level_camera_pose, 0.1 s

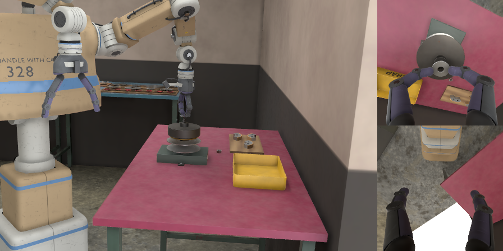R -306 233 1113, 0 100 0, 76 0 65, 126, tips 0 -74 146, 0 74 147. L -5 342 1571, 0 100 0, -30 0 95, 27, tips 0 23 130, 0 -20 130. Base. Camera 513, 1 23 97, 100 -3 0
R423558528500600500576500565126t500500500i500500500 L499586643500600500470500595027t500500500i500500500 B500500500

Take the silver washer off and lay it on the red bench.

L501583643500600500471500596012t500497499i500505498
